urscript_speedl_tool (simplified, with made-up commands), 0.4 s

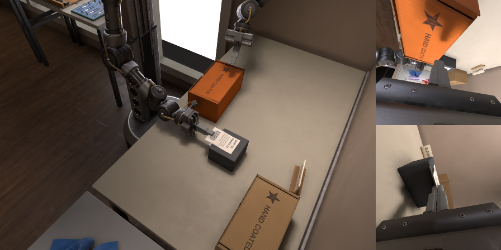R 99 805 642, 82 0 -58, 0 -100 0, 0. L 203 684 944, -23 79 -57, 93 0 -37, 0. Base. Camera 884, 1 76 65, 100 -1 0

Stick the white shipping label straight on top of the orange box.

right: speedl(in_tool([0.000, 0.137, -0.051, 0.00, 0.00, 0.00]), a=5)
right: rq_move(255)
left: speedl(in_tool([0.000, 0.000, 0.000, 0.00, 0.00, 0.00]), a=5)
left: rq_move(251)
set_base([0.000, 0.000, 0.000])
